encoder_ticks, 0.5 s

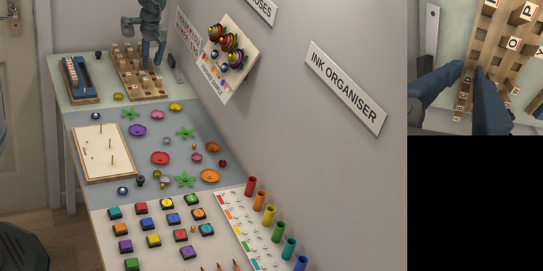R joints -1 63 70 0 46 -73, 715 9 892, 0 0 -100, -96 28 -1, 26. Torso joints 301. Base. Camera -222 -1349 1886, 54 57 -62, 79 -60 13
2039,2770,2844,2045,2572,1221,26,301,0,0,2048

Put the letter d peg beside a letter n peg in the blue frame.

2038,2772,2841,2045,2574,1222,0,301,0,0,2048
